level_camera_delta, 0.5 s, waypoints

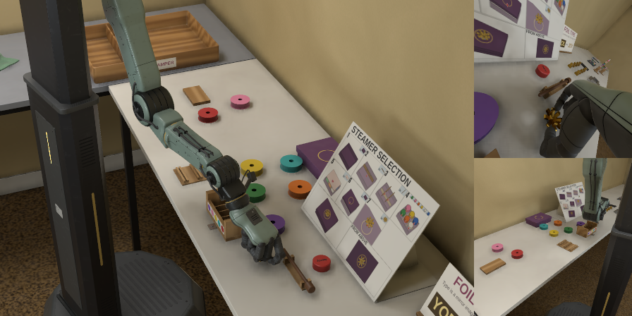R 62 1380 1589, -1 100 0, 71 0 -70, 24, tips 22 26 129, 23 87 130, 8 53 79, -14 50 70. Base. Camera 1390, 0 55 83, 100 0 0

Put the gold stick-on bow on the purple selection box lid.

R506446520500500500485t500504499i501496499m500500500r500501499 B500500500
